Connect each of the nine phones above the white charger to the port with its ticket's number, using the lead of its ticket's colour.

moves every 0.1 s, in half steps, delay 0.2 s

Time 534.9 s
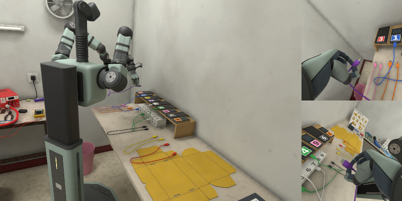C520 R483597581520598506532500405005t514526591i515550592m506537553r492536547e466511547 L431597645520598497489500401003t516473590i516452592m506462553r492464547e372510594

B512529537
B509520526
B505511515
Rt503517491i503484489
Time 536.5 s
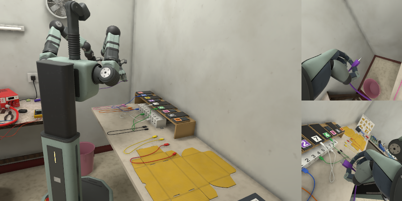C520 R460597605518598509546500411005t514526591i517550592m506537553r492536547e444512572 L399597661520598501504500400003t516473590i516452592m506462553r492464547e344510603

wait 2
Rt504516492i502484489
L503504493500502500500
L512514485500510500500
L521528474500518500500
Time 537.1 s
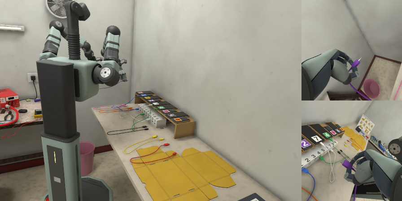C520 R460597605518598509546500411005t515526591i516550592m506537553r492536547e444512573 L399597661520598501504500400003t516473590i516452592m506462553r492464547e344510603

L530542462500528500500
L537552454500534500500
L542556451500536500500
R501506497 L543558448500538500500
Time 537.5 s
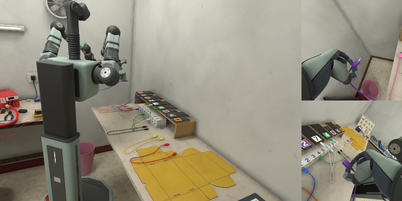C520 R460597605518598509546500411005t517526591i515549592m506537553r492536547e444512573 L403603656520598498490500400003t516473590i516452592m506462553r492464547e345512605

R505522497 L543560448500538500500
R509544499502500499500 L541558450500538500500
R514566500 L541556452499536498500
R518582498501502497500 L537550457499532498500
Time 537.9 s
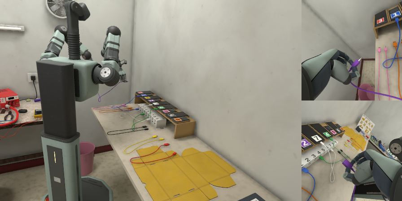C520 R460599605518598509545500411005t517526591i515549592m506537553r492536547e446513574 L412617645518598493463500407003t516473590i516452592m506462553r492464547e349518612

R519594500502502496500t500517491 L529540464502526499500
R520602501502502496500 L520528475502518499500
R524602501502502496500 L509514485
R529600505503500498500 L501502494500502500500
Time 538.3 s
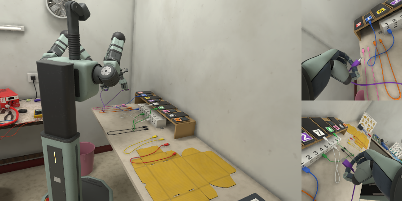C520 R464617606520597510545500411005t517526591i515549592m506537553r492536547e452522583 L420628636516598489442500419003t516473590i516452592m506462553r492464547e354526618

R535598510503500498500
R542592513502502496500
R548582519
R547568522
